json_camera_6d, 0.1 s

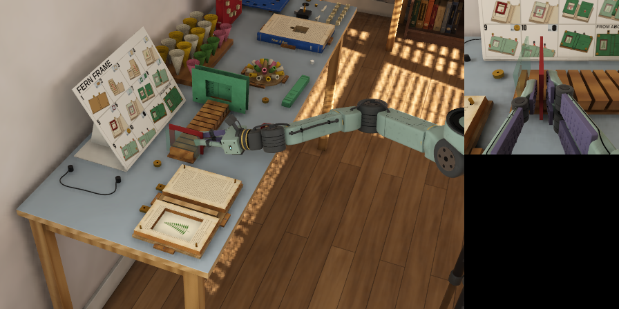R -96 -45 1884, -89 0 46, 38 -58 72, 12. Base. Camera 1220, 1 -77 -63
{"arm": {"position": [-0.096, -0.045, 1.884], "rotation": [-0.269, -0.814, -0.515, 0.377, -0.581, 0.721], "gripper": 0.012}, "base": [0.000, 0.000, 0.000]}

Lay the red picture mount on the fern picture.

{"arm": {"position": [-0.096, -0.044, 1.884], "rotation": [-0.269, -0.814, -0.514, 0.377, -0.580, 0.722], "gripper": 0.000}, "base": [0.000, 0.000, 0.000]}
